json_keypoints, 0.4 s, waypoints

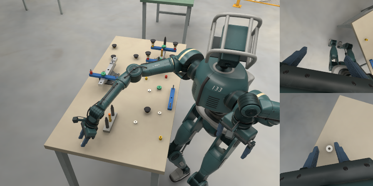R 724 -244 44, 50 -8 -86, -15 -99 0, 46. L 289 300 344, 0 0 -100, 0 -100 0, 110. Base. Camera 858 547 1065, -40 -63 -67, -85 53 1
{"right": {"points": [664.5, -234.7, 147.9, 728.9, -211.4, 44.0, 719.2, -276.4, 44.3]}, "left": {"points": [289.0, 300.1, 463.7, 289.0, 235.1, 343.7, 289.0, 365.1, 343.6]}, "base": [0.0, 0.0, 0.000]}

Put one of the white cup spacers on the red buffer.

{"right": {"points": [661.7, -241.1, 120.9, 725.9, -217.9, 17.0, 716.2, -282.8, 17.2]}, "left": {"points": [289.1, 300.0, 463.6, 289.2, 234.9, 343.7, 289.1, 364.9, 343.6]}, "base": [-0.1, 0.0, 0.000]}
